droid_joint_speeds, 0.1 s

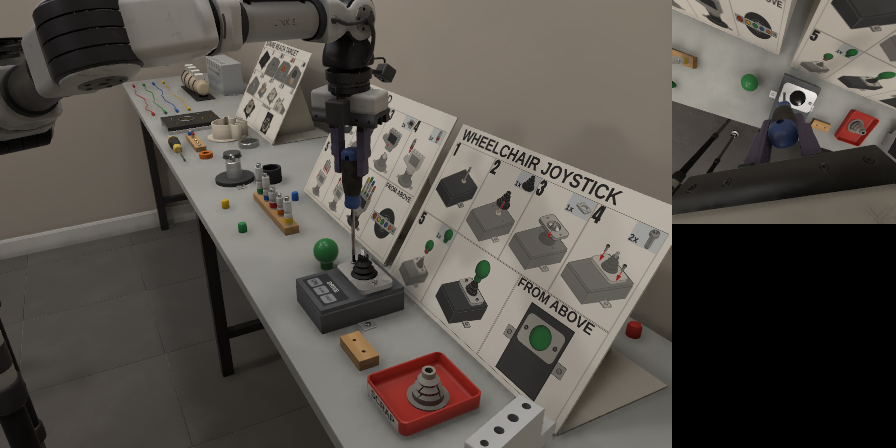R joints 84 112 -92 97 111 -86 168, 669 -288 232, 0 0 -100, 40 -91 0, 31. Torso joints 654. Base. Camera 172 -988 541, 50 75 -43, 82 -57 -4

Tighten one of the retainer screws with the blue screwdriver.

[-0.03, 0.06, 0.09, -0.07, 0.06, -0.15, -0.21, 0.80, 0.001, 0.000, 0.000, 0.00]
